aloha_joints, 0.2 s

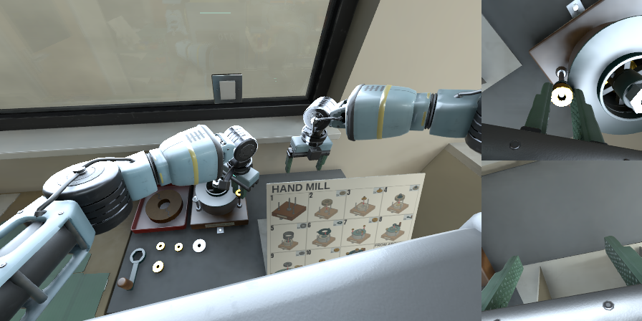R joints 110 48 -119 91 -84 70 -133, 490 -319 963, -1 -1 -100, -11 -99 1, 98. L joints 86 -7 -93 62 78 -83 -163, 465 -89 922, 0 1 -100, 80 60 1, 23. Torso joints 509. Base. Head -12 45. Camera 104 -17 1436, 69 -15 -71, -21 -98 0
[1.506, -0.116, -1.615, 1.077, 1.368, -1.453, -2.853, 0.21, 1.914, 0.834, -2.069, 1.593, -1.457, 1.218, -2.318, 0.89, 0.509, 0.000, 0.000, 0.000, -0.210, 0.785]

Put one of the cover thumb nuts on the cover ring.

[1.507, -0.118, -1.617, 1.074, 1.365, -1.454, -2.852, 0.12, 1.913, 0.833, -2.069, 1.592, -1.457, 1.218, -2.318, 0.89, 0.509, 0.000, 0.000, 0.000, -0.208, 0.785]
